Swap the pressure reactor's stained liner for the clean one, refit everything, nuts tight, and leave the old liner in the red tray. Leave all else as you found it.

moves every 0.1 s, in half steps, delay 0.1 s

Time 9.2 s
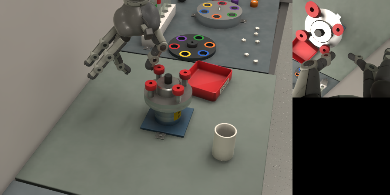C537 R494638464499600501404500474035t500473674i530625657m500531678r470625657e575536419

R548498472t500494502
R554502493t500492502
R536502523t500489502
R506502550t500488502
R484504552t500491502
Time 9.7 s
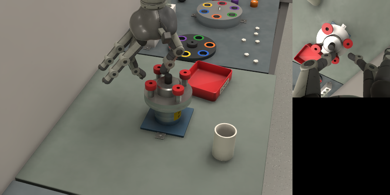C537 R503637462500600500403500476045t500463676i530625657m500531678r470625657e582532416

R470508546t500498501
R453506524t500504500
R445502505t500507499
R464500475t500509499
R491500448t500510498
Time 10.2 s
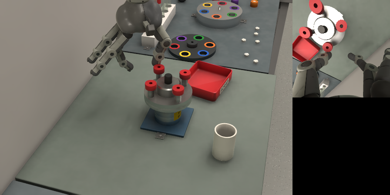C537 R494638469500600500403500475048t500460677i530625657m500531678r470625657e575537421

R516496441t500507499
R534494446
R550496473
R557500496t500494502
R541500526t500492502
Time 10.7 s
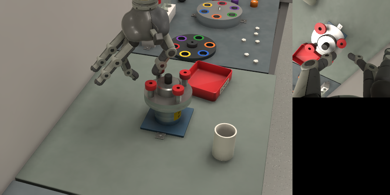C537 R500637458499600500403500475034t500474674i530625657m500531678r470625657e580532415

R516502549t500491502
R499504540t500494501
R497504518t500498500
hold
Rt500502500
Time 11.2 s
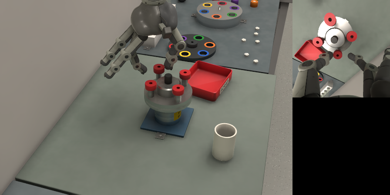C537 R504638465500600500403500475046t500462677i530625657m500531678r470625657e582532417

hold
Rt500504499
Rt500504499
R498500499t500505499
Rt500505499
Rt500506499
Rt500507499
hold
R490498507t500508498
R475498522
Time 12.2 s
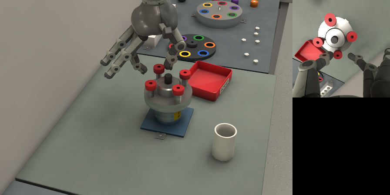C537 R504638465500600500403500475044t500463676i530625657m500531678r470625657e582532417

R457500525t500509498
R441500511t500510498
R447500484t500510498
R477500457t500503499
R507498450t500497501
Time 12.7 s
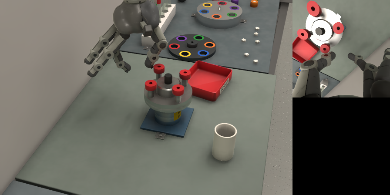C537 R493638466500600500403500475037t500471675i530625657m500531678r470625657e574537420

R523498458t500495501
R538500472
R552500485t500496501
R546498510t500496501
R520500540
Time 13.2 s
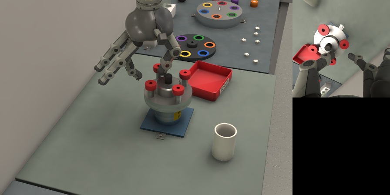C537 R502637458499600501403500475041t500467676i530625657m500531678r470625657e582531414

R501502546t500499500
R498502523
Rt500502499
hold
Rt500502500
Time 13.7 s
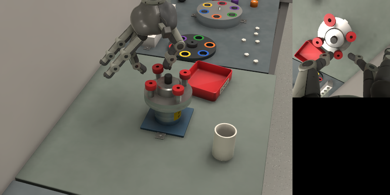C537 R504637465500600500403500475043t500465676i530625657m500531678r470625657e582532417

Rt500503500
R504502501
R516508504
R518508505
Rt500501500
Rt500499500
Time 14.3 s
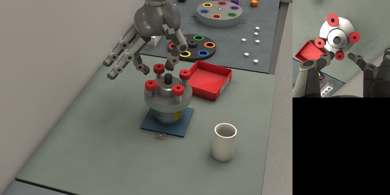C537 R506638465500600500403500475041t500467676i530625657m500531678r470625657e583531416

R500500500
hold
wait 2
R501500502
hold
hold
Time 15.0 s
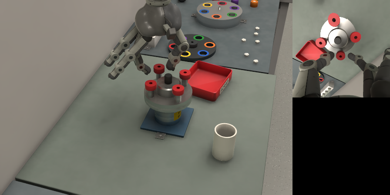C537 R506639466500600500403500475042t500466676i530625657m500531678r470625657e583531416

hold
R500502500t500505500m500496500
hold
R502502499t500505500m500495500
Rt500505500m500496500
R500500500t500505500m500496500
Rt500505500m500496500
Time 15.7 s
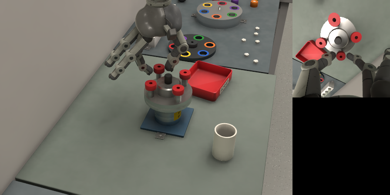C537 R507639466500600500403500475031t500472676i530625657m500526678r470625657e583531417

Rt500502500m500496500
Rt500503499i500499501m500496499r500499501
R500498500t500508497i500495505m500488496r500495505
R500484500t500513495i500493506m500481492r500493506
R501470502500498500500t500514495i500493506m500479492r500493506
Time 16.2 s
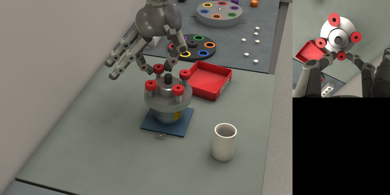C537 R507639466500600500403500475025t500475676i530624658m500523678r470624658e583531417

R501472510500494500500t500514495i500492506m500479492r500492506
R500488521500490500500i500492506r500492506
R498516538500490500500i500492506r500492506
R500542550500490500500i500492505r500492505
R500562558500488500500i500493504r500493504
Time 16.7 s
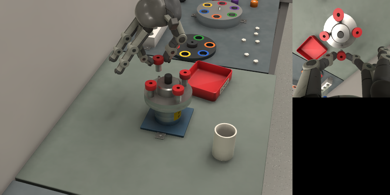C537 R506635471500600500405500469024t500476675i530612668m500522677r470612668e583532418

R501570562500488500500
R501576556500490500500i500494503r500494503
R501574548501490502500i500493503r500493503
R501568531501490502500
R500556515502492501500i500494503r500494503
